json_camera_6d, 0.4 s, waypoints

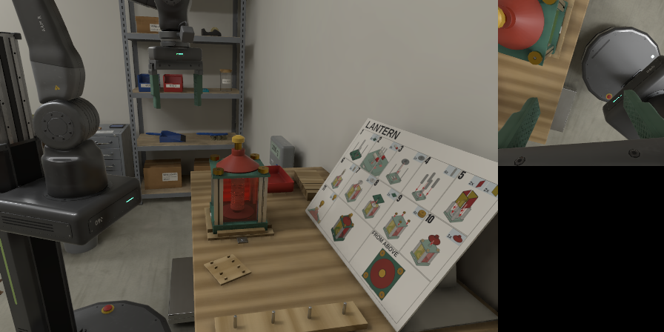R -167 -151 747, -2 95 32, -83 16 -53, 90. Base. Camera 406, 3 -95 -32
{"arm": {"position": [-0.167, -0.151, 0.747], "rotation": [0.552, 0.283, -0.785, -0.834, 0.159, -0.529], "gripper": 0.090}, "base": [0.000, 0.000, 0.000]}

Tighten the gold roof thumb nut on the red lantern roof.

{"arm": {"position": [-0.171, -0.153, 0.748], "rotation": [0.553, 0.287, -0.782, -0.833, 0.156, -0.531], "gripper": 0.090}, "base": [0.000, 0.000, 0.000]}
